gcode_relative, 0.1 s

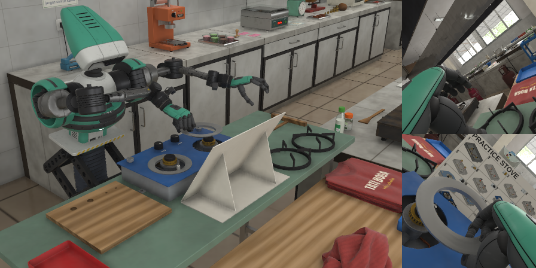R 459 145 145, 27 5 -96, 95 17 28, 0, tips 15 35 105, 20 47 106, 7 45 63, -10 43 56, -22 41 51. L 545 514 226, 63 31 -71, -63 -33 -71, 73, tips 15 -3 125, 21 -91 126, 4 -91 125, -12 -91 122, -27 -91 108. Base. Camera 1598 -1089 872, -60 69 -40, 76 65 0

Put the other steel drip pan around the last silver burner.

T1 G91 G1 X-3.4 Y16.6 Z-6.6 A0.0 B0.0 C-1.7 S0.0
T2 G91 G1 X0.0 Y0.0 Z0.0 A0.0 B0.0 C0.0 S73.2
